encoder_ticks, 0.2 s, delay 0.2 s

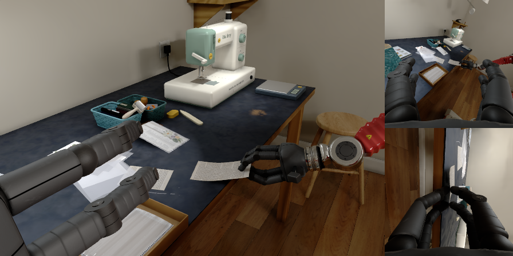R joints 83 97 -119 124 -67 -26 140, 475 -412 774, 91 25 -32, 31 9 95, 0, tips 18 -5 148, 18 10 148, -18 8 149, -18 -8 149. L joints 34 40 14 143 -85 74 -74, 411 159 1085, 46 -86 -21, -81 -50 30, 126, tips 18 74 147, 18 -74 147, -18 -74 147, -18 74 147. Torso joints 307. Camera 207 275 1226, 48 -77 -42, -85 -53 0
2987,3147,690,3457,1280,1749,3637,0,18,-5,148,18,10,148,-18,8,149,-18,-8,149,2432,2504,2211,3670,1081,2896,1211,126,18,74,147,18,-74,147,-18,-74,147,-18,74,147,307

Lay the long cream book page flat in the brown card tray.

2910,3176,889,3503,1724,1862,3266,0,18,2,146,18,3,145,-18,1,146,-18,-1,146,2432,2504,2211,3670,1081,2896,1211,126,18,74,147,18,-74,147,-18,-74,147,-18,74,147,307
